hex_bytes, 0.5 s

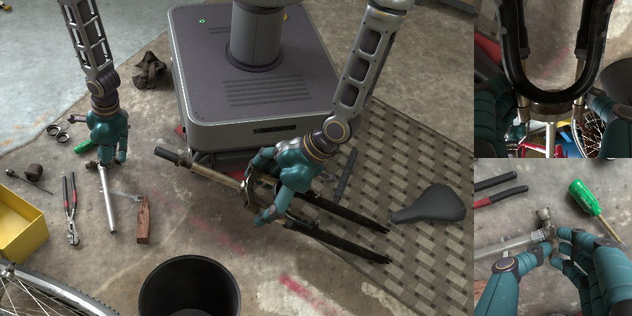R -336 1366 1134, -5 100 1, 0 -1 100, 11, tips 0 -17 231, 37 19 233, 0 23 235, -37 4 231. L 152 1187 864, -46 89 0, -4 -2 -100, 116, tips 0 77 232, 37 -66 235, 0 -67 234, -37 -74 234. Camera 1402, 5 76 65, 100 -7 0

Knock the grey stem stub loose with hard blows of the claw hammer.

80F7F87F77FD8007E1FFB8007CC8108008147FD8008338198008008008008008008008008007F6800800800800800800800800800800800800
